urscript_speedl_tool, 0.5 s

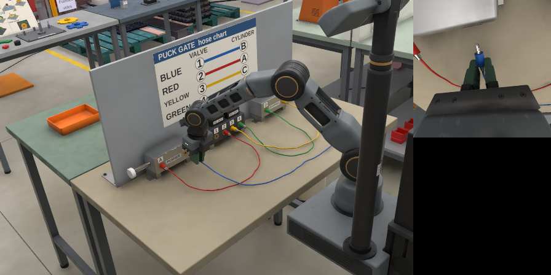R -108 852 1337, -11 99 11, 74 1 67, 14. Base. Camera 911, -4 50 87, 100 9 0

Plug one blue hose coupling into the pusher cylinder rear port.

speedl(in_tool([0.014, 0.004, 0.003, 0.00, 0.00, 0.00]), a=5)
rq_move(255)
set_base([0.000, 0.000, 0.000])
